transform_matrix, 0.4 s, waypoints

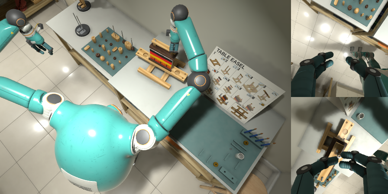R 582 -212 298, 1 0 -100, -96 -27 -1, 2, tips 0 -11 129, 12 11 131, -12 6 129. L 341 441 301, 0 0 -100, 0 -100 0, 30, tips 0 25 146, 12 -23 147, -12 -23 147. Base. Camera -25 -278 1102, 33 13 -93, 32 -95 -2
right matrix: 0.267 -0.964 0.007 0.582 -0.964 -0.267 -0.001 -0.212 0.003 -0.007 -1.000 0.298; gripper: 0.002; thumb: 0.000 -0.011 0.129; index: 0.012 0.011 0.131; middle: -0.012 0.006 0.129
left matrix: 1.000 -0.003 -0.003 0.341 -0.003 -1.000 0.000 0.441 -0.003 0.000 -1.000 0.301; gripper: 0.030; thumb: 0.000 0.025 0.146; index: 0.012 -0.023 0.147; middle: -0.012 -0.023 0.147
base: 0.000 0.000 0.000

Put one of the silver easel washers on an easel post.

right matrix: 0.262 -0.965 0.008 0.588 -0.965 -0.262 0.000 -0.212 0.002 -0.007 -1.000 0.285; gripper: 0.000; thumb: 0.000 -0.009 0.128; index: 0.012 0.006 0.129
left matrix: 1.000 -0.001 0.004 0.340 -0.001 -1.000 -0.009 0.441 0.004 0.009 -1.000 0.301
